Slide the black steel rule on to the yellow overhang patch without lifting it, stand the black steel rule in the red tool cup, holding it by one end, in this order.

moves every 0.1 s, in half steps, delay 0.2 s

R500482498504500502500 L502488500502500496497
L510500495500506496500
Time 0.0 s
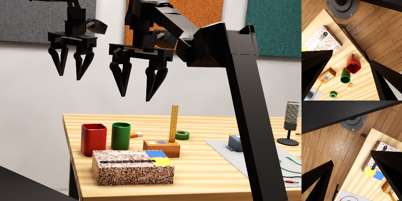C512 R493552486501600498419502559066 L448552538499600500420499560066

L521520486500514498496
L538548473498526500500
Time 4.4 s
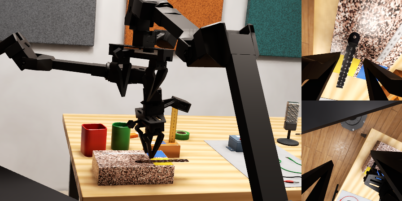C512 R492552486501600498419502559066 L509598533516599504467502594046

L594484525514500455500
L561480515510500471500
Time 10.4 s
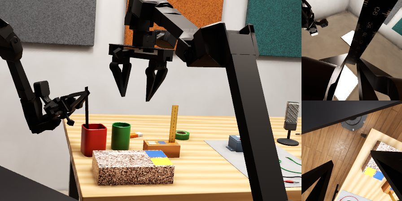C512 R492552486501600498419502559066 L455569579570433477533502594017

L494534504
L496516504
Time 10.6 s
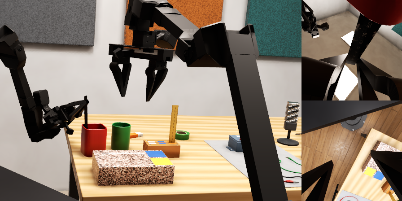C512 R492552486501600498419502559066 L454575579570433477533502594017

hold
hold
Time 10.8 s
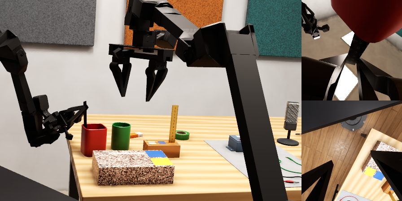C512 R492552486501600498419502559066 L454577579570433477533502594017

L498494504
L498494504502498498536
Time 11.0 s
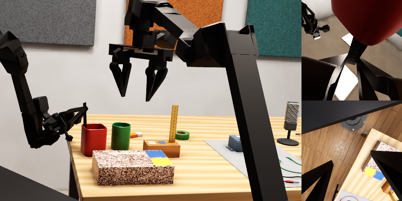C512 R492552486501600498419502559066 L454578579570432476534502594017

hold
hold
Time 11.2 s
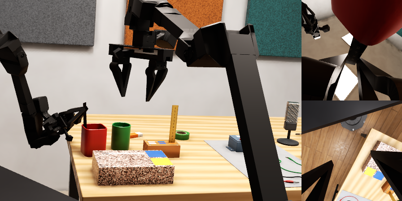C512 R492552486501600498419502559066 L454578579570432476534502594035

hold
L496490504502498498505
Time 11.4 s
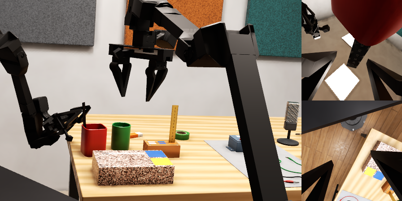C512 R492552486501600498419502559066 L454578579570432476534502594053

L489480507504498500500
L475464512504498504508
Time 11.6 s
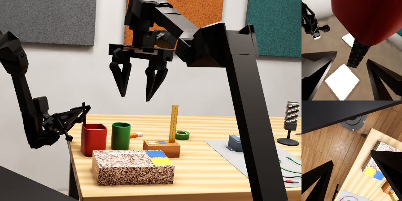C512 R492552486501600498419502559066 L454578579570432477534502594058

L459442513507498511500
L443416513511498515500
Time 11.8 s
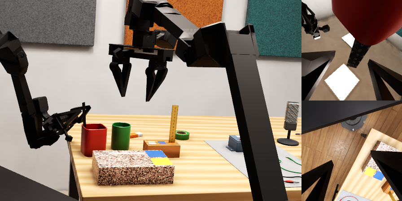C512 R492552486501600498419502559066 L453578580571433477533503594066

L432402501516500521500
L427400488516500527500
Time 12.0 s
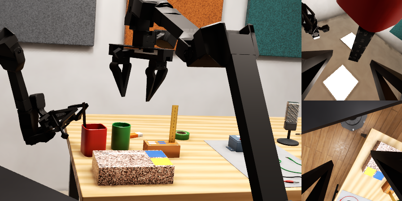C512 R492552486501600498419502559066 L449574581574437476533503594066

L432406477516500529500
L444420472516500525500
